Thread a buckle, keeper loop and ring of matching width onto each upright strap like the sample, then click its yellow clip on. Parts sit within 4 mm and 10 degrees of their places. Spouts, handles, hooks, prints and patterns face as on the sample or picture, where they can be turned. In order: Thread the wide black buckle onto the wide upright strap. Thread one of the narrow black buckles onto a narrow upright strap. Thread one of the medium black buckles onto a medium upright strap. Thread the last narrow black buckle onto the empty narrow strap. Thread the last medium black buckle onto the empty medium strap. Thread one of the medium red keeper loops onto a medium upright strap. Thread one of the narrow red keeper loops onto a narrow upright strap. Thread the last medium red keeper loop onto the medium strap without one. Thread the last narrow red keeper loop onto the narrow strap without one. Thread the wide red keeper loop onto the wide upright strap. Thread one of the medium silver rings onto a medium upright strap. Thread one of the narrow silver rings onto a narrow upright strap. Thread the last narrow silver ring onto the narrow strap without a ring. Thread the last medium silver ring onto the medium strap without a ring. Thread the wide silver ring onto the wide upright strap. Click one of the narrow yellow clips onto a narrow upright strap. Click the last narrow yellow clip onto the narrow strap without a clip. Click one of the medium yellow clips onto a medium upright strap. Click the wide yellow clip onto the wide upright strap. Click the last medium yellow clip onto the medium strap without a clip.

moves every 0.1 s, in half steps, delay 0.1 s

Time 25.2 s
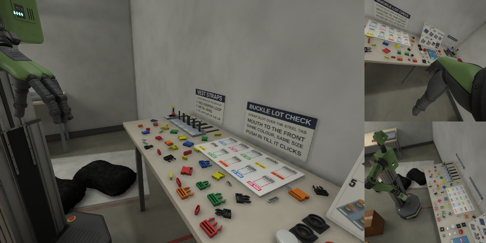C518 R426523345500600500599500485096t515488623i521606624m504606625r487607622e384412314

hold
Rm500498500
Ri498500500m500481499r500489501
Ri496500500m500456485r500458494
Ri495500500m502444462r502436467
Rm502457456r503448447
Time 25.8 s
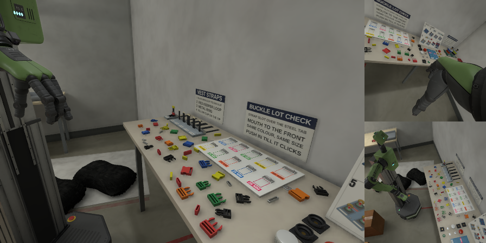C518 R426523345500600500599500485087t515488623i518605624m504574618r487579621e384412314

Ri498500500m502481467r502476456
Rr501496478
Rm500499493r500499493
Rt500501500i499499500m500500496r500500495
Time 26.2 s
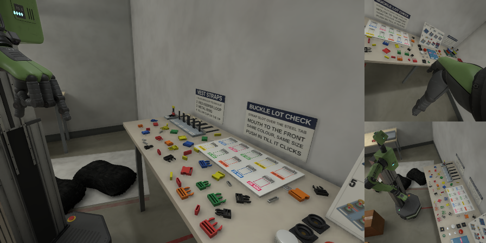C518 R426523345500600500599500485072t515488623i516605624m506544578r490540571e384412314

R503508492503502501500t500509501i499491501
R504518478508504503500t500512501i500489501
R503536453516508505500t500515501i500485501r500500499
R501552428522512509500t500513500i500487500
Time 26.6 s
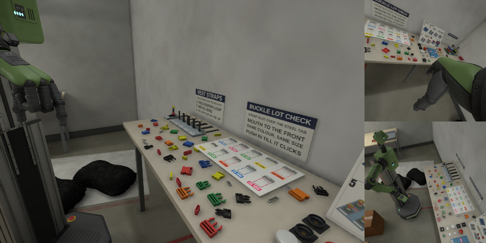C518 R427526342498600504599502483057t515497624i515595625m506544575r490540567e382414313

R487560408525514510500t500503500i500497500
R470562396527516509500t500511500i500489500m500500498r500500498
R450560398526518507500t500505500i500497500m500500499r501500500
R431556405523518506500t500513500i501488500m500500499r500500499
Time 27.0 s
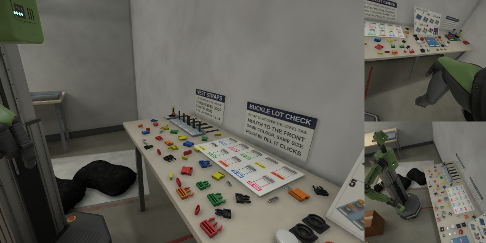C518 R423539322493597524595514474040t515508624i515584625m506544574r490540565e367426304

R418554414521518505500t500499500i500501500m500500501r500500501
R409550423518518504500t500498500i500502500
R401548434515516503500
R393546444514516502500
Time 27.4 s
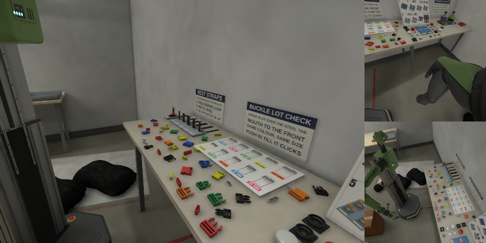C518 R404550304494591540591522464037t515511624i515582625m506544574r490540566e348439300

R387546454512518501500
R383544463510516502500
R381542473508516503500
R381540482508516503500
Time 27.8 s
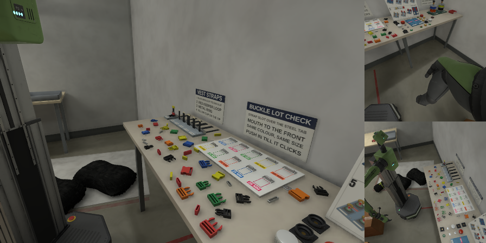C518 R379560294499587549585526455038t515510624i515583625m506544574r490540566e330450302

R384536492506514504500
R394530500505514502500
R416524502504512503500
R442516505501508502500
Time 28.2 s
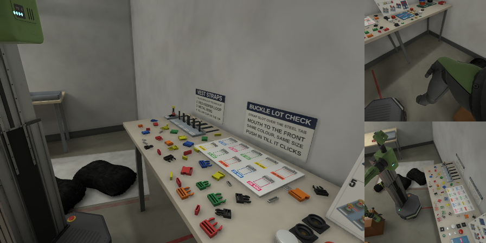C518 R354568292504585553579530446038t515510624i515583625m506544574r490540566e314457308

R469508505
R489502501
hold
hold
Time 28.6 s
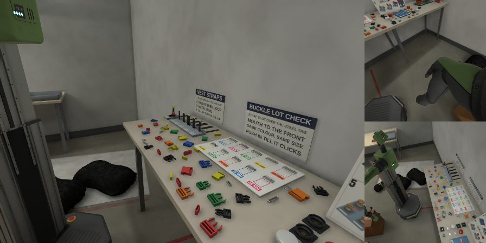C518 R348569293505585553578530445038t515510624i515583625m506544574r490540566e310460310

hold
B500500502
B501500507
B502500515
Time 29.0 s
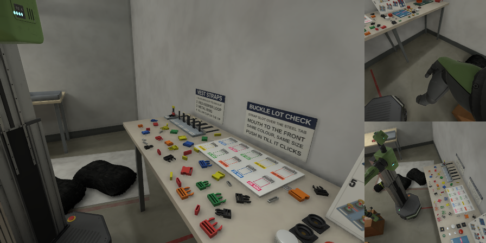C518 R349569293504585553578530445038t515510624i515583625m506544574r490540566e310459310

B502500523
R504500503 B502500530
B503500537
R501498502 B504500543
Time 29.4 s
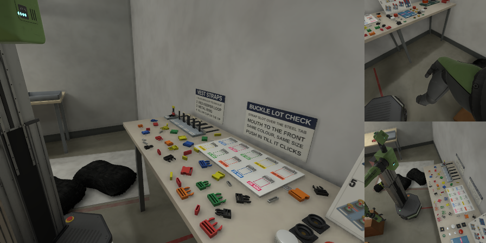C518 R360569294500585553582530451038t515510624i515583625m506544574r490540566e319459309

B505500549
R503498501 B506500555
B506500561
B506500565
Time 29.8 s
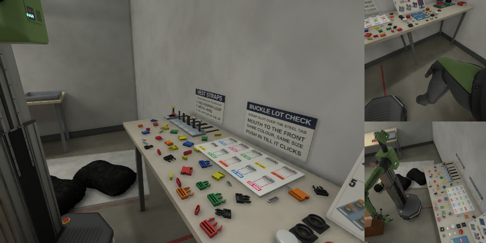C518 R384569300492584553589530465038t515510624i515583625m506544574r490540566e339459308

R501498502500500500500 B507500569
B507500573
B507501577
R501500502 B508501580
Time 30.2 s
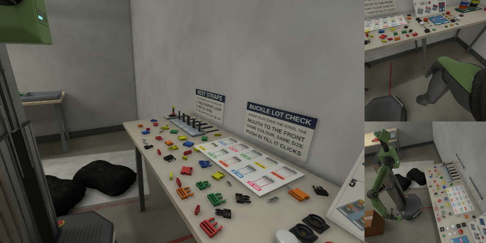C518 R414569314481584550594531485038t515510624i515583625m506544574r490540566e368459311

B508501580
B508501581
B508501583
B508501583
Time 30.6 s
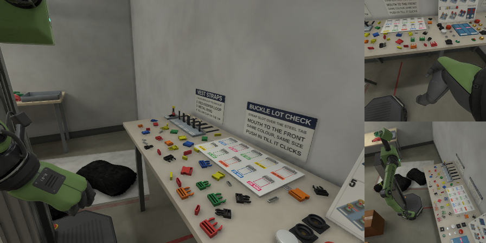C518 R444569337469584544595531509038t515510624i515583625m506544574r490540566e399459323

B508501582
B508501579
B507501577
B507501575
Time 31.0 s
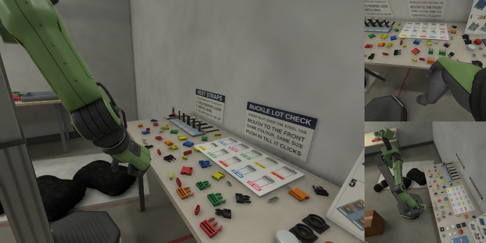C518 R467569367459584534590531532038t515510624i515583625m506544574r490540566e427459343

B507501572
B507501567
B506501563
B505500558
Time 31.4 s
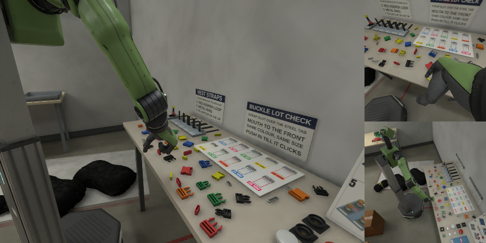C518 R480569397452584525581531551038t515510624i515583625m506544574r490540566e448459365

B505500553
B505500547
R499500498 B504500541
R499500498 B503500533
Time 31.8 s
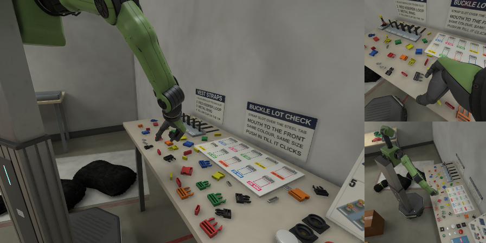C518 R486569420449584517572531563038t515510624i515583625m506544574r490540566e459459385

B502500527
B502500520
B501500513
R499500498
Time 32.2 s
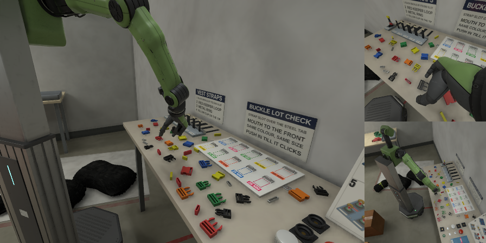C518 R487569431448584513567531568038t515510624i515583625m506544574r490540566e464459395

hold
hold
hold
hold
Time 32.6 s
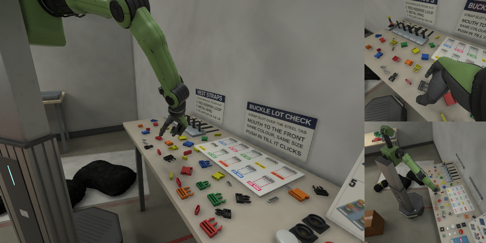C518 R487569432448584513566531568038t515510624i515583625m506544574r490540566e464459396

hold
R498506501498500496500
R499512503495502491500
R497522508497502486500
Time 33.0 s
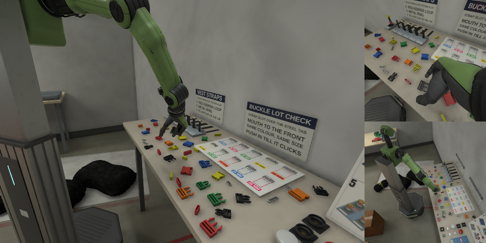C518 R487570432450586512567530568038t515510624i515583625m506544574r490540566e464459396

R497532513501502479500
R497538517511502477500
R500544518518500478500
R498552519517500476500
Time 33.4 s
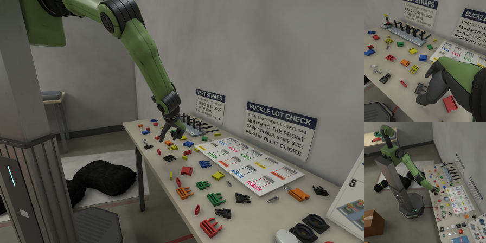C518 R487578435463591517572516568038t515510624i515583625m506544574r490540566e459466392

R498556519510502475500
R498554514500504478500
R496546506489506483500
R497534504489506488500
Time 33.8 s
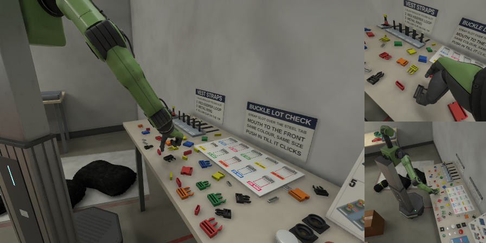C518 R487589438479595522574501567038t515510624i515583625m506544574r490540566e447482391

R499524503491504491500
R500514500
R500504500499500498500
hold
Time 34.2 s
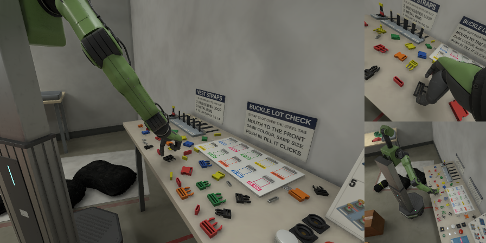C518 R487594439485597517576500565038t515510624i515583625m506544574r490540566e444487391

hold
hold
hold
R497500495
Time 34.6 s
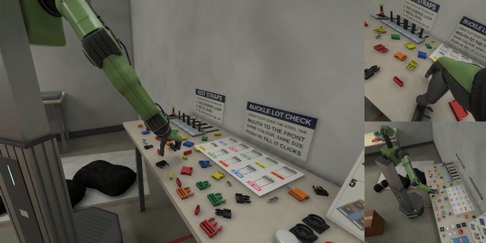C518 R487594438485597517576500565038t515510624i515583625m506544574r490540566e444487392

R495500491501500502500
R495500489504500503500
R495500491
R497500495501500502500
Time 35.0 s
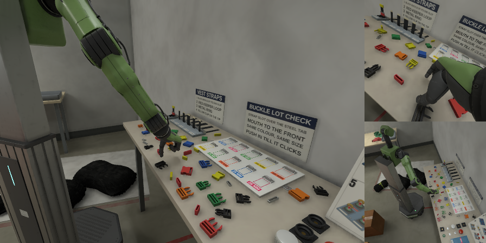C518 R487594437484597518576500565038t515510624i515583625m506544574r490540566e443487391

hold
hold
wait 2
R495498489504498503500
R488498477507498505500
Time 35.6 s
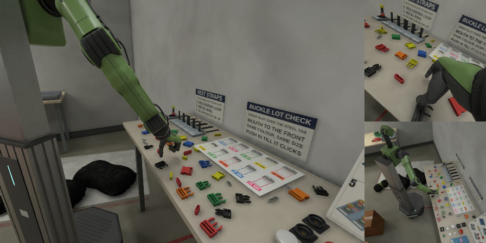C518 R486594436483597519576501565038t515510624i515583625m506544574r490540566e443487391

R480502461511498508500
R473502451512500510500
R475500455512500510500
R480498465508500507500
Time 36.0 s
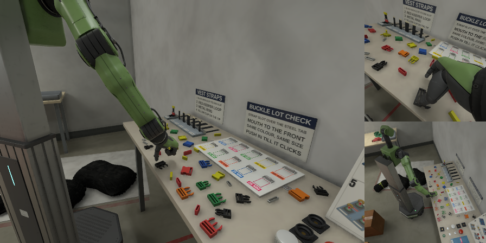C518 R482594427477594526575500566038t515510624i515583625m506544574r490540566e441488390

R491498482
hold
R498500501
hold
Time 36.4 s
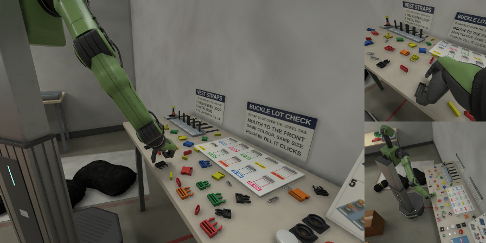C518 R480594424475592528575500566038t515510624i515583625m506544574r490540566e439489389

R499500498
hold
hold
hold
R499508503498500496500
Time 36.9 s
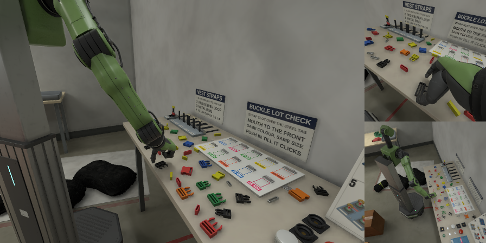C518 R480594424475593528575500566038t515510624i515583625m506544574r490540566e439488389

R498518501495500494500
R498522501494502492500
R499522503494502492500
R499520503493502495500
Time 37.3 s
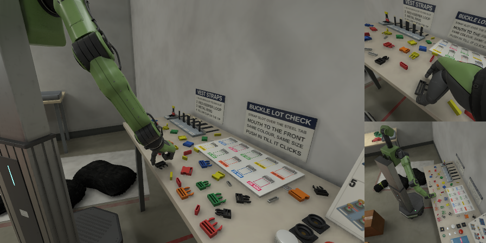C518 R480597424478594525575500566038t515510624i515583625m506544574r490540566e438491390

R498518501494502496500
R498510501
R500504500499500498500
hold
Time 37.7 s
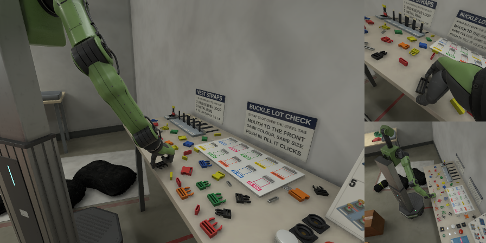C518 R480601424482596522576499565038t515510624i515583625m506544574r490540566e436493391

hold
Rt500504500i500496500
Rt500505500i500495500
Rt500505500
Rt499500500i500495500
Ri500495500
hold
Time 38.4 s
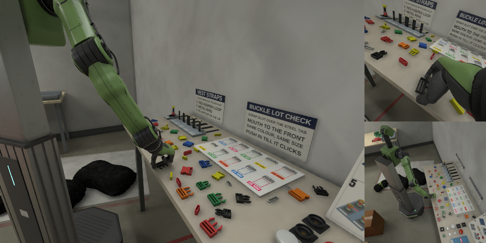C518 R480601424482596522576499565036t515511625i515580625m506544574r490540566e436494391

Ri500495500
hold
Ri500495500
Rt500501500
R496500497i500495500
hold
Rt500501500i500495500
Ri500494500
hold
Rt500506500i500494499
Rt500515499i501485497m500500497r500500497
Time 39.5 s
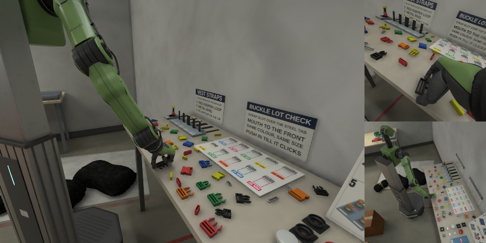C518 R480601424483596523576498565036t515509625i515577626m506544574r490540566e436494392

Rt501524497i502478495
Rt501525496i502480495m500500497r500500497
Rt501526495i502482495m500500497r500500497
Rt501526495i502482495m500500497r500500497
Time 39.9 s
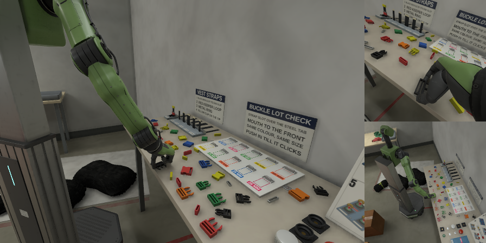C518 R479601424482596522576499565028t516513625i516568624m506544571r490540563e436494391

Rm500500497
Rm500500497r500501497
R502496504501500502500m500500497
R504480503500498504500
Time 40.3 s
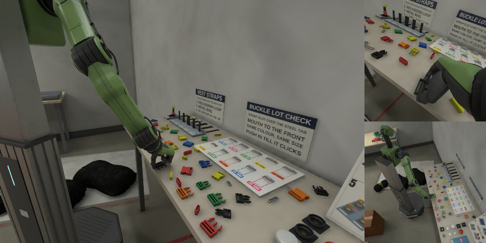C518 R479601424482596522576499565027t516513625i516568624m506544568r490541560e436494391

R506458504498498510500m500500497r500501498
R512428501495498521500t502524496i503480494r500501498
R520406503494496528500t501521496i502482494m500501498r500501498
R535394511498498537500t502523496i503480494m500501498r500501498
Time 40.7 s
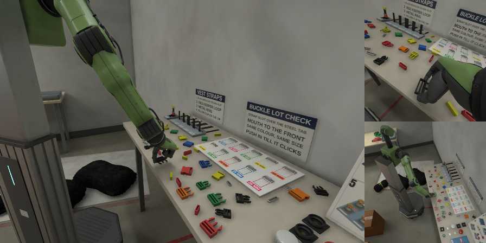C518 R481592424474594520575507566027t515515624i516569625m506544564r490542557e442483387

R556392521505502540500
R574402532509508536500
R587414539511512526500
R595426546511518512500
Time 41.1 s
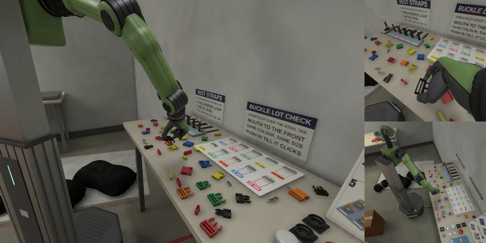C518 R491570428450584522571526565027t515515624i517569625m506545562r490543555e460464394

R600436550506522504500
R601444554504526495500
R602450556503528489500t502516498i500486496
R604454555503530485500t502518497i500484495
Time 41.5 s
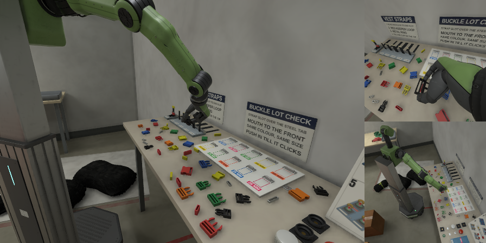C518 R513555440450580534580526555027t515515624i517569625m506545562r490543555e468460403

R605454552503534480500t503521496i501482494
R607454547504536478500t502524496i502480494
R606452540504538473500
R606448536506542472500i503480494
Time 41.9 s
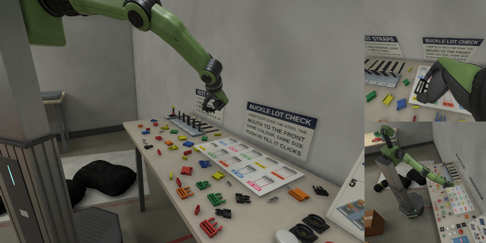C518 R537544452471584546593513534027t516515624i515569625m506545562r490543555e472458410

R603442531509544469500
R601436522510548468500
R598432513512552467500
R592432500512558467500
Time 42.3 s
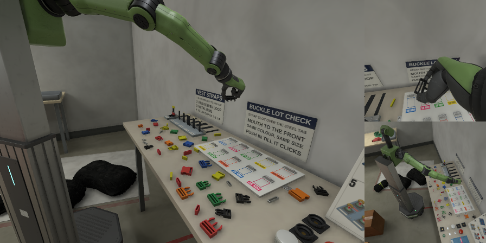C518 R561531459507583556600491501027t516515625i515569625m506545562r490543555e473457414

R580434486513562469500
R562442475513564473500
R544454468513568478500
R524470468510570484500t500523495
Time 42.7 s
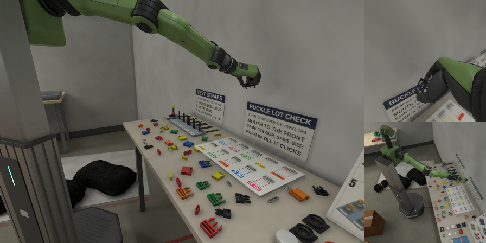C518 R581516457549571550585472456027t516515625i515569625m506545562r490543555e474460417

R502484474509570495500
R475500486509570504500
R448516499508568516500
R424528523506562529500
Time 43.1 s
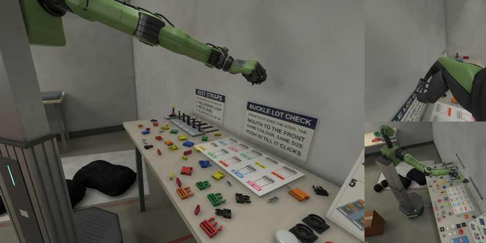C518 R583512450572565522549473417027t515515624i515569625m506545562r490543555e473470425

R406530545506554538500
R398524563505542540500
R400516573506532542500
R411508572507522539500
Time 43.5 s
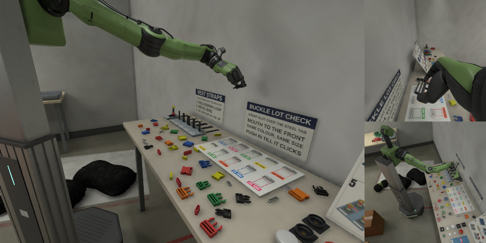C518 R563519458557582498517486403027t515515624i515569625m506545562r490543555e471478440

R423500564506514533500
R441496548504508525500
R461496533503504519500
R480498517t501519497i502482495
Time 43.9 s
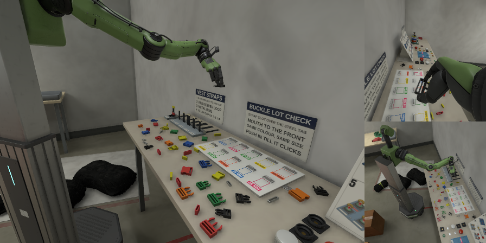C518 R545520471535593495507492401027t515515624i515569625m506545562r490543555e470480452

Rt501511498i502489497
Rt501509499i502491498
Ri502491498
B500500501
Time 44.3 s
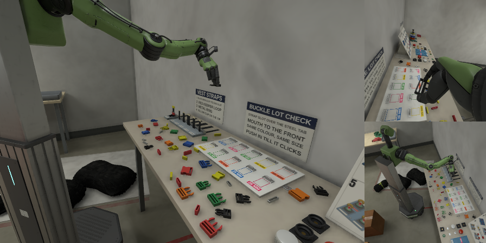C518 R543520474531595496507493400028t515514624i516569625m506545562r490543555e469481454

Rt501513499i501489498 B499500509
Rt501516498i501487497 B498500523
Rt501518498i502484496 B497500539
R497498504t500509499i501490498 B496500552
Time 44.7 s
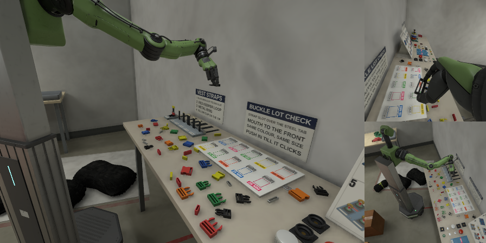C518 R542520479531595497510493401027t515515624i516570625m506545562r490543555e469480457

R496498505 B495500562
B495500567
R498500501 B494500569
B494500566
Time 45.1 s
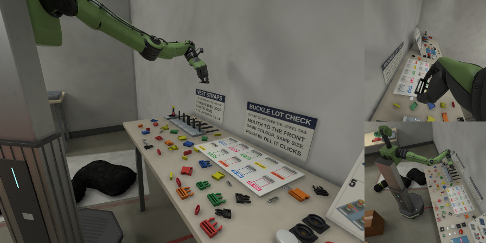C518 R531520511531595502528493404028t515514625i516570625m506545562r490543555e463481476

R499500498 B495500560
B496500550
B497500536
R502500499 B499500521
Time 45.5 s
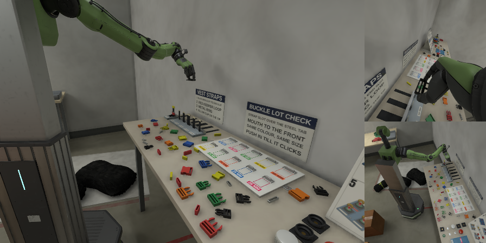C518 R514520541530595508545493411028t515514625i516570625m506545562r490543555e454481494

hold
R504500498
hold
hold
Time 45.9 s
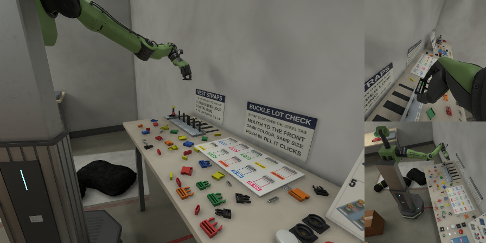C518 R510520547530595509548493413028t515514625i516570625m506545562r490543555e452481498

hold
hold
hold
R500508500e500508500
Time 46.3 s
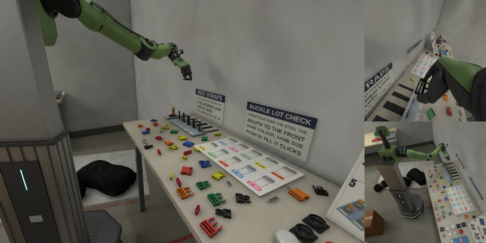C518 R510520547530595509548493413028t515514625i516570625m506545562r490543555e452481498

R500518500e500518500
R500528500e500530500
R500536500e500538500
R500546500e500544500
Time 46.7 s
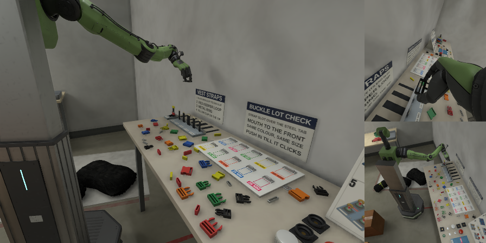C518 R510524547530595509548493413028t515514625i516570625m506545562r490543555e452484498

R500552500e497546499
R497550499e497546499
R497542499t502510499e500542500
R498540501e500540500
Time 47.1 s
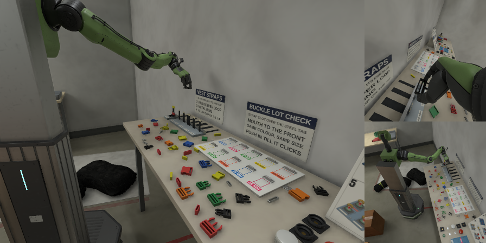C518 R510535547530595509548493413028t515514625i516570625m506545562r490543555e451494498

R500536500e500538500
R500538500e500538500
R500538500e500538500
R500536500e500538500
